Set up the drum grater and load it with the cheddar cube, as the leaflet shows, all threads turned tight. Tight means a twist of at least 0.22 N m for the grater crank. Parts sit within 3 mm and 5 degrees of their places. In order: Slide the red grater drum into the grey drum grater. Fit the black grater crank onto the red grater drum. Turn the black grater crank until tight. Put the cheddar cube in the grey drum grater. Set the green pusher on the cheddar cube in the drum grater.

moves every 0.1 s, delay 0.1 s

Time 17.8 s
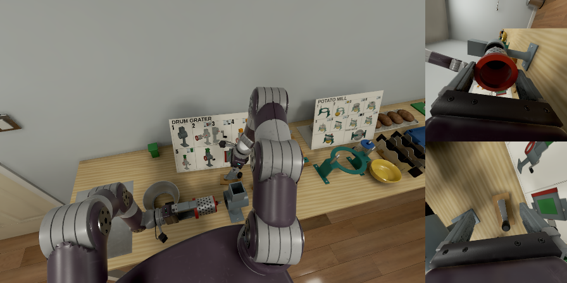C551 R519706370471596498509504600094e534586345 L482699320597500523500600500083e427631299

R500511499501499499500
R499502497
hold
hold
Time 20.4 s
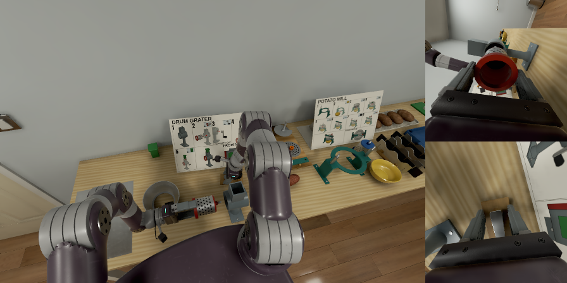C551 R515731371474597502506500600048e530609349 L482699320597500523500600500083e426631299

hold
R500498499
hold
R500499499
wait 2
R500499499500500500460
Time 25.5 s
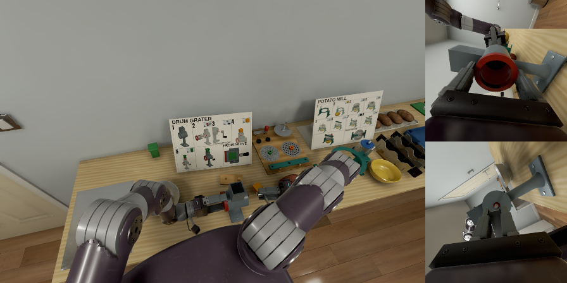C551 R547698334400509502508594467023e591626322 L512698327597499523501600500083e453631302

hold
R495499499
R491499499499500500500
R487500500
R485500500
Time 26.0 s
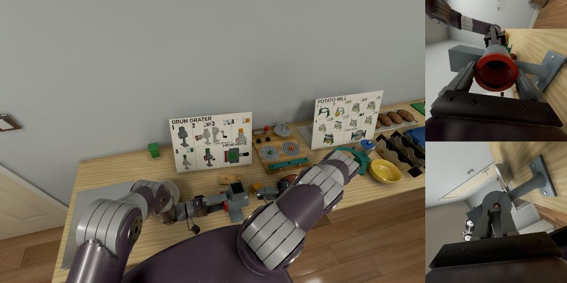C551 R545698334400509502508594466023e590626323 L512698327597499523501600500083e453631302

R486500499
R488500499
R491499498
R494499498
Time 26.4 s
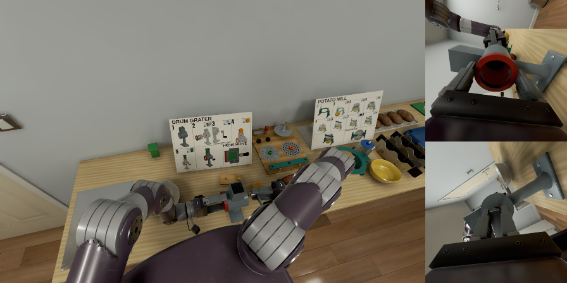C551 R539698334400509501508594466023e588626325 L512698327597499523501600500083e453631302

R495499498
R495499497
R495499497
R495499498
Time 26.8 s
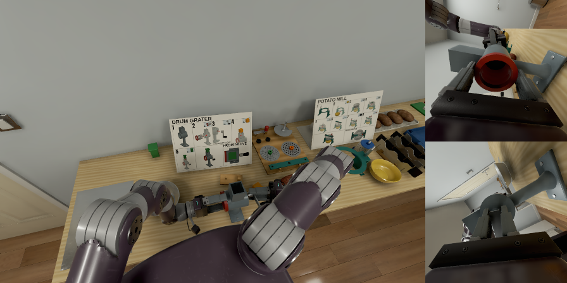C551 R537698334400509501508594466023e587625326 L512698327597499523501600500083e453631302

hold
hold
L503500500516500505500
Re500501501 L504500500533500509500e502499492
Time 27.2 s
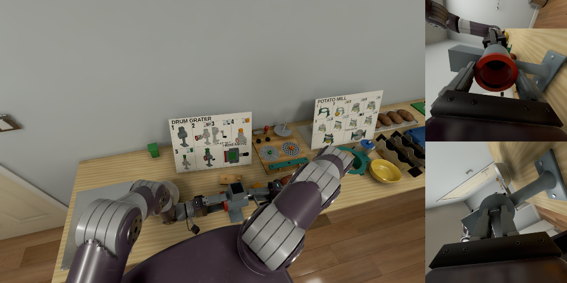C551 R536698334400510501509594466023e586625326 L511698327597500523500600500083e452631302

L504500499545500512500
L504500499550500513500
L504501499552501514500
L502500500553501514500
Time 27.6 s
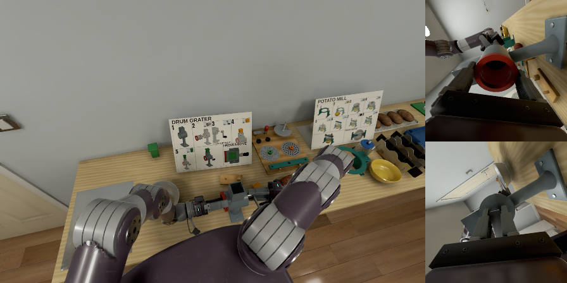C551 R536698334400510501509594466023e587624326 L512698327597500524486582556083e452631299

L501500500553500513500
L501500500553500512500
L501500499553501513500
L502499499553501513500
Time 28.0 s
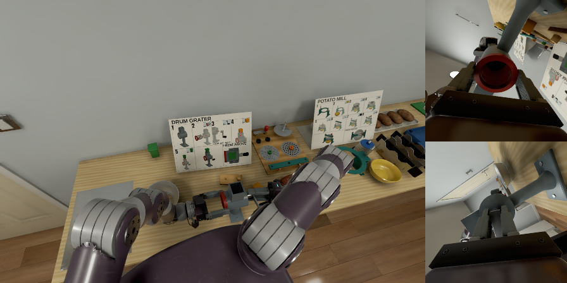C551 R536698334401510502509594466023e586624326 L512699327597500524476515596082e451632296

L502499499553501513500
L502499498553501513500e500504488
L501500498548501512500
R498498499 L501500497540501510500
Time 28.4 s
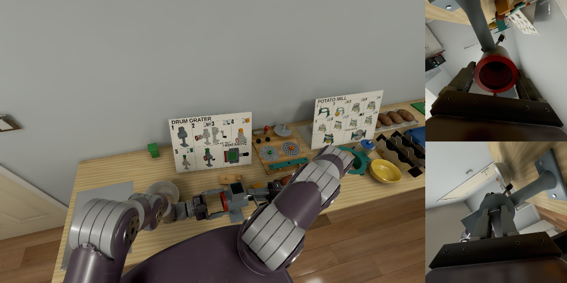C551 R536698333400510501509594466023e586625326 L512699328597501524481439577082e451633292

R501498499 L501500497524501506500
R503498500
R503499500500501501500
hold
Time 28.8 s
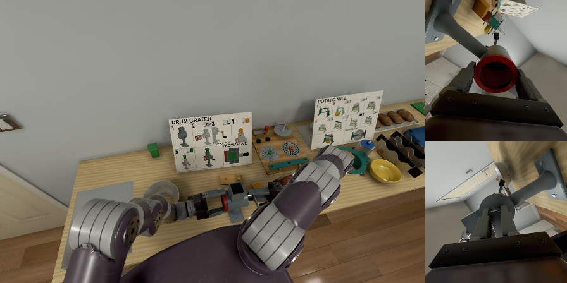C551 R536698333400510501509594466023e587625326 L512698328597500524488414549082e451634290

hold
R504498500500501501540 L500501496500501500504
R505498500500501501540
R508498499500500500540
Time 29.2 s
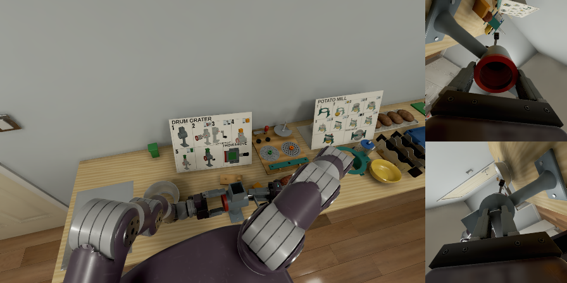C551 R537698334400509502508594466037e587625326 L513698328597500524488414549082e451634290

R511498498500500500531
R516496497502500501500
R517494496505500502500
R511492493509499502500
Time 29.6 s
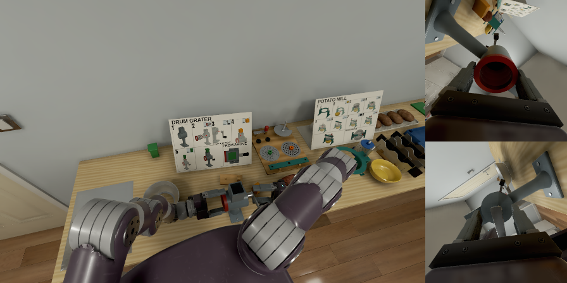C551 R542698333400508502507594467071e589625323 L512698328597500524488414549082e451634290

R504491491513499503500
R501490489516498504500
R500489489516498504500
R500491491513499504500
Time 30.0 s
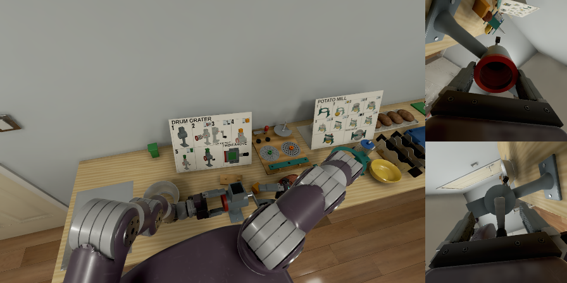C551 R545694330400504501503599484094e591625320 L512698328597500524488414549082e451634290

R500493492510499503500
R500495495506499502500
hold
hold
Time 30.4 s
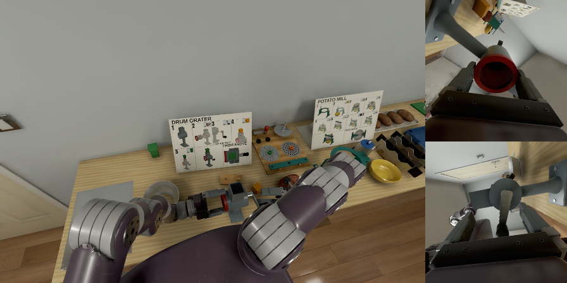C551 R545692328400500500500600499094e592624319 L512698328597500524488414549082e451634290

R493499497
R486499495
R482498493
R482496492
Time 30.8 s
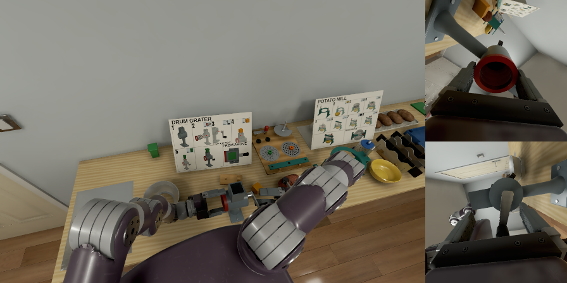C551 R542692327400499500499600500094e591624320 L512698328597500524488414549082e451634290

R488487490
R495478490
R499474496
R499473503
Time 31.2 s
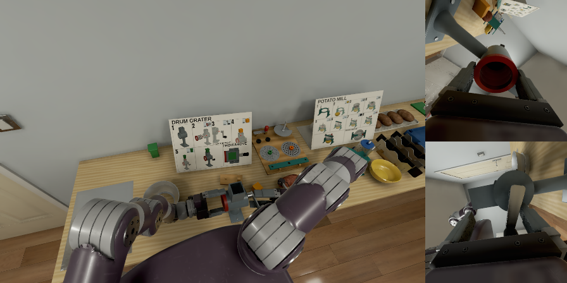C551 R537687324400500500500600500094e591619320 L512698328597500524488414549082e451634290

R498476510
R496481516
R495488521
R494495524
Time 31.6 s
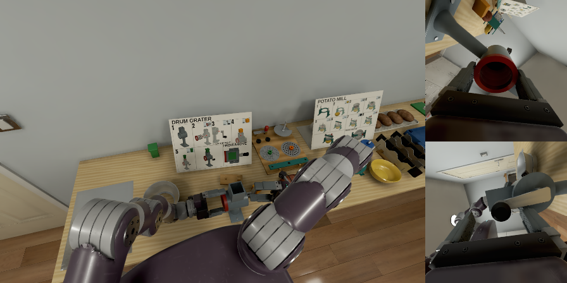C551 R536677328400500500500600500094e589609324 L512698328597500524488414549082e451634290

R494503523
R495510521
R496517516
R496522510
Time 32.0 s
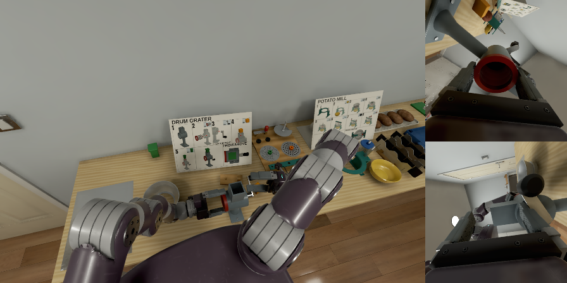C551 R534678339400499499499600500094e584611330 L512698328597500524488413549082e451634290

R498524502
R500526496
R502523488
R503518482
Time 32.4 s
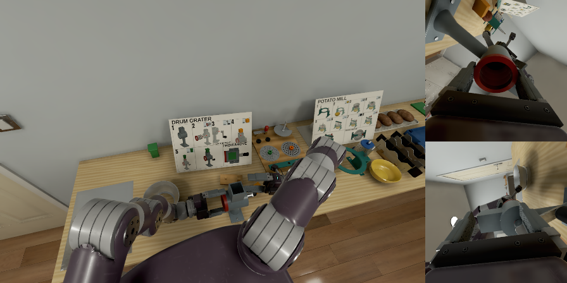C551 R533689341400499499499600500094e582622331 L512698328597500524488413549082e451634290

R504511476
R505504474e514502487
R505497473e516495487
R505489475
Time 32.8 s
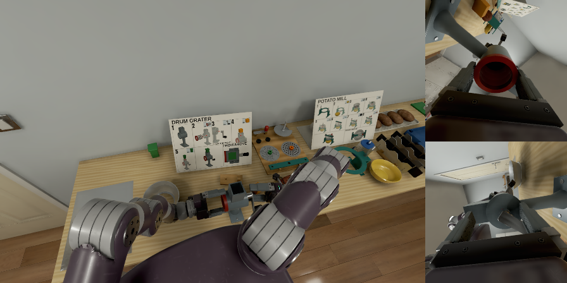C551 R535694332400499500499600500094e586626325 L512698328597500524488413549082e451634290

R504482480
R503478485
R501475492
R500473499
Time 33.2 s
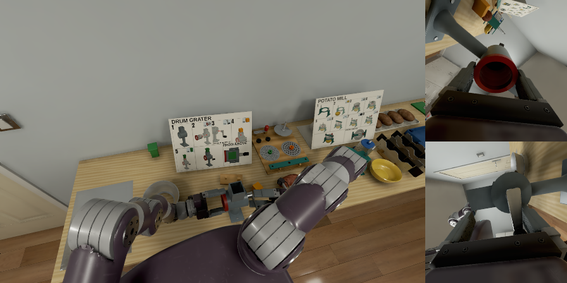C551 R537687324400500500500600500094e591619321 L512697328597499524487414549082e451634290

R498474508
R497478514
R495485520
R494492523 L500501497500501501500
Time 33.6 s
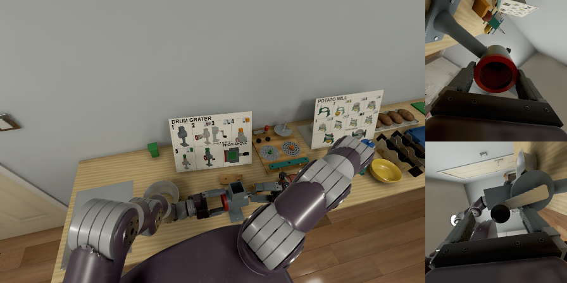C551 R536677327400500500500600500094e590609323 L512697328597500524488414549082e451634290

R494500524
R495507522
R495514518
R496520513
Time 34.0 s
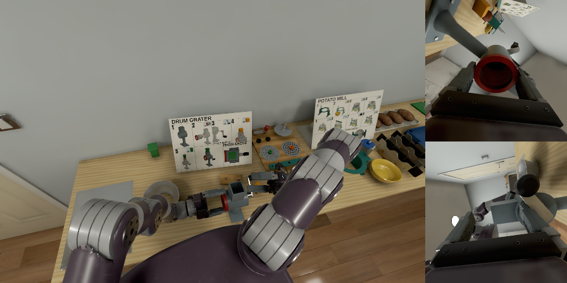C551 R534677338400499499499600500094e584609330 L512697328597500524488413549082e451633290

R498523506
R499525500
R501524492
R503521485
